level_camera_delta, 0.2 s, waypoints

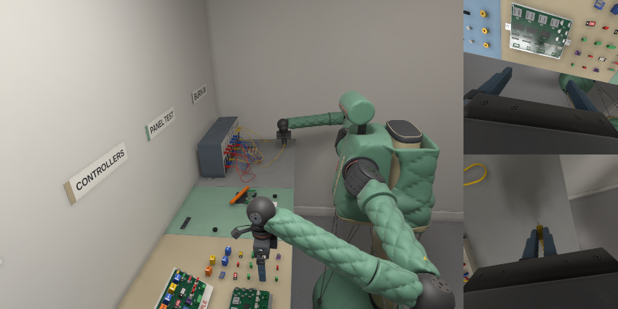R 336 914 2214, 10 91 41, 97 0 -22, 11. L 37 731 750, 0 100 0, 21 0 98, 110. Base. Camera 987, -4 40 91, 100 10 0

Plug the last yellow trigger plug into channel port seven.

R498461532500488500489 L500500500500500500500 B500500500
